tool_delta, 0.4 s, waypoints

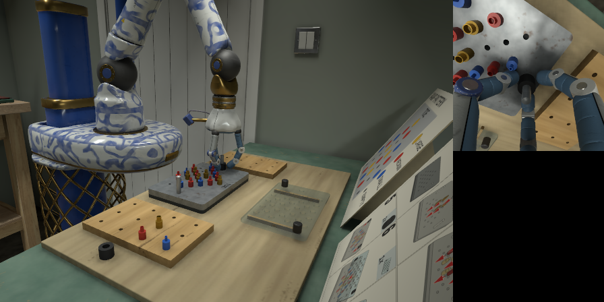R -3 252 740, 0 100 0, 49 0 87, 25, tips 0 -22 147, 18 10 147, -18 10 146. Base. Camera 301, 1 28 96, 100 -3 0

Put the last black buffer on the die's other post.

R500499484500500501501t500500500i501501500m499501500 B500500501
